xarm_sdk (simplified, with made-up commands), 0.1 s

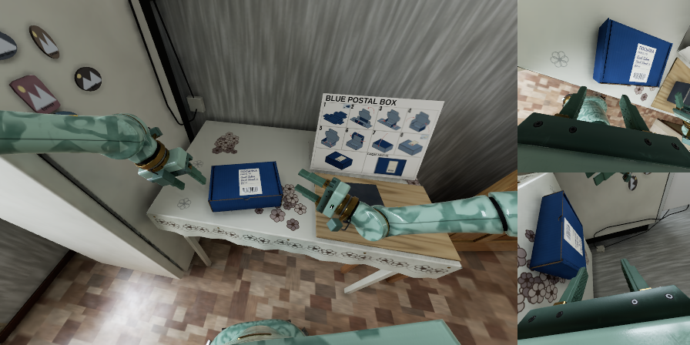R 480 -166 911, 70 72 0, 0 -1 100, 60. L 494 151 928, 16 -34 -93, -7 -94 33, 60. Base. Head -6 49. Camera 158 -8 1335, 66 -6 -75, -10 -100 0
right.set_servo_cartesian([480.4, -166.1, 911.3, 89.7, -0.2, 135.7])
right.set_gripper_position(465)
left.set_servo_cartesian([493.8, 151.0, 928.1, 160.5, -9.9, -0.9])
left.set_gripper_position(466)
base.move(0.0, 0.0, 0.0)
head.move(-5.6, 48.8)

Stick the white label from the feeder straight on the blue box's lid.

finish()
